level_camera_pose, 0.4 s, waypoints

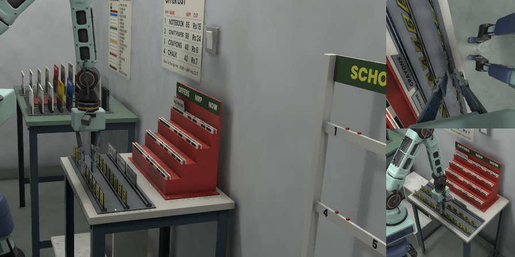R -304 523 1544, 0 100 0, -93 0 -37, 21. Base. Camera 572, 1 24 97, 100 -5 0
R424631636500600500407500463021 B500500500

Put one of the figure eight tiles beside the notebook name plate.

R424631636500600500407500463000
